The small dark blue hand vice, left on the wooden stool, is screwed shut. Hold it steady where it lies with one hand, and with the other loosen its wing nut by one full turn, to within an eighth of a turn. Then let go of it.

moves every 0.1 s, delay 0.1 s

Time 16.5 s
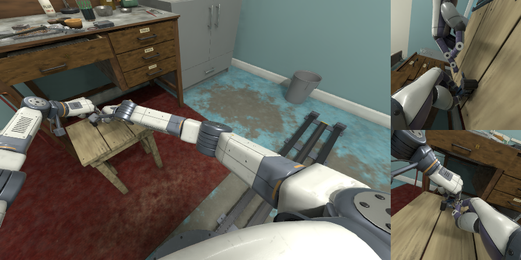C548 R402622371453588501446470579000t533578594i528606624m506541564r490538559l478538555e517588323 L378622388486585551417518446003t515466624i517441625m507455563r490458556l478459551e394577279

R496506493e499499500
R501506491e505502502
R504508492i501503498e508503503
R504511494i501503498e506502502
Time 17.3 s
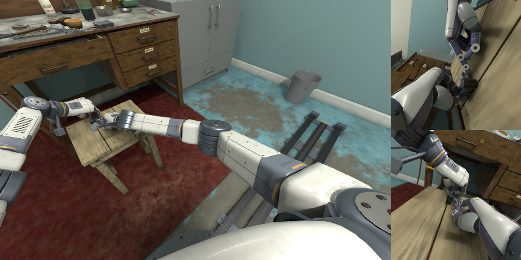C548 R402629367452588501446470578000t533578594i529608623m506541564r490538559l478538555e517587324 L378622388485585551417518446003t515466624i517441626m507455562r490457556l478458551e394577279

R512492513i500504495e511488510
R504491519i500502499e500486505
R493497522i500499501e483481499
R486503522i499497502e470481492
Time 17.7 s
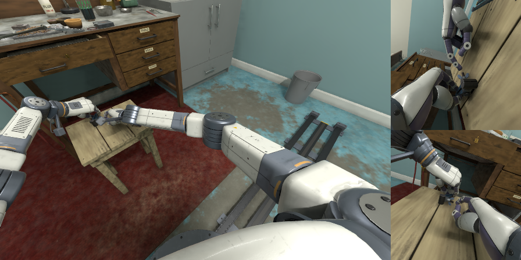C548 R405626373452588501446470579000t533578594i529612620m506541564r490538559l478538555e521583327 L378622388485585551417518446003t515466624i517441626m507455562r490457556l478458551e394577279

R482505512i500498501e468489486
R484503500e477496487
R491498491
R499491489
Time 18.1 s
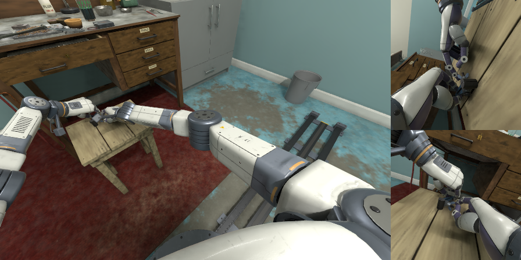C548 R399628376453588500446470579000t533578594i529609621m506541564r490538559l478538555e510578323 L378622388485585551417518446003t515466624i517441626m507455562r490457556l478458551e394577279

R502488490
R502490490i500499501
R502494489i500499501
R503497488i500499501
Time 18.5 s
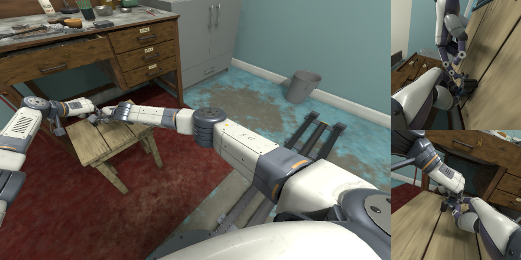C548 R400624372453588501446470579000t533578594i529610621m506541564r490538559l478538555e513578325 L378622388486585551417518447003t515466624i517441626m507455562r490457556l478458551e394577279

R504501489
R504505490 Lt504484494
R503508492i500499500
R503511495
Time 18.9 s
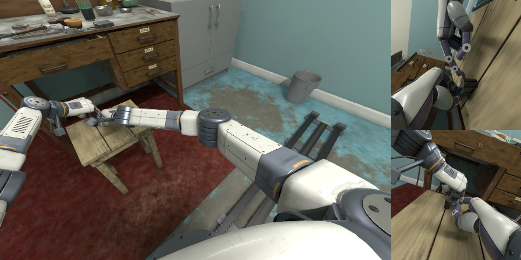C548 R401624368452588501446470579000t533578594i529610621m506541564r490538559l478538555e517580327 L378622388486585551417518447003t515466624i517441626m507455562r490457556l478458551e394577279

R502512499
R502512501
R507505503e507500503
R513499505e514497508
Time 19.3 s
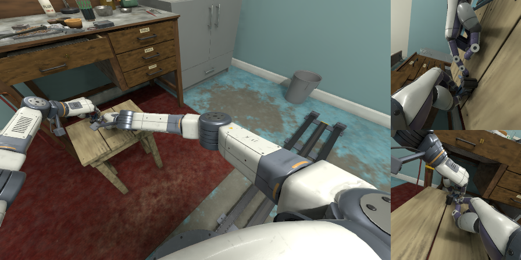C548 R403629367452588501446470579000t533578594i529610621m506541564r490538559l478538555e519583326 L378622388485585551417518446003t515466624i517441626m507455562r490457556l478458551e394577279

R512492513
R505491519
R494496523
R486503522
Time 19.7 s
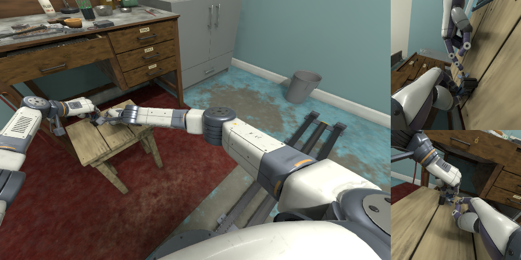C548 R406626373453588501446470579000t533578594i529609621m506541564r490538559l478538555e521580328 L378622388485585551417518447003t516466624i517441626m507455562r490457556l478458551e394577279

R482505511
R484504500
R490498491 Lt504486496i502514495
R498491489 Li502515494
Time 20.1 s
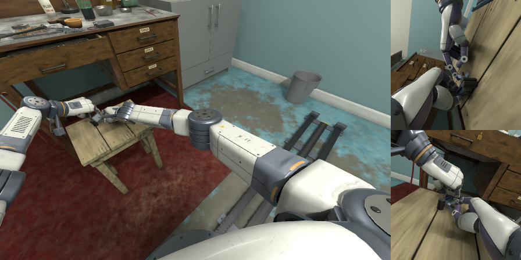C548 R399628376453588500446470579000t533578594i529609621m506541564r490538559l478538555e510578323 L378622388485585551417518447003t516466624i517441626m507455562r490457556l478458551e394577279

R502488490 Lt503488497i501513496
R502490491 Lt503489497i501511496
R502494490i500501500e508497506 Lt503487496i501512496
R503497489 Lt503485495i502514495
